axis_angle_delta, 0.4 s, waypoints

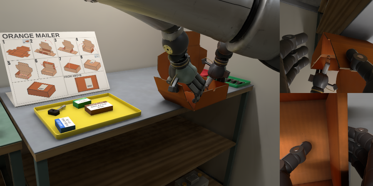R 631 -166 26, 30 -6 -95, 23 -96 13, 50, tips 0 -34 145, 23 34 146, 0 34 146, -23 33 146. L 466 113 101, 28 -51 -81, 89 46 1, 63, tips 0 43 144, 23 -38 147, 0 -38 147, -23 -37 146. Base. Camera -157 633 367, 83 -44 -33, -45 -89 5

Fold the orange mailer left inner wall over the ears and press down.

right position: 0.0 -0.1 -1.3; rotation: -1.00 0.05 -0.04 1.4; gripper: 6.4; thumb: 0.0 -1.4 0.2; index: 0.0 0.0 0.0; middle: 0.0 0.0 0.0; ring: 0.0 0.0 0.0
left position: 1.7 -2.0 -1.0; rotation: 0.30 -0.56 -0.77 47.3; gripper: 5.9; thumb: 0.0 -0.4 0.0; index: 0.0 0.2 0.0; middle: 0.0 0.1 0.0; ring: 0.0 0.1 0.0
base: 0.0 0.0 0.0
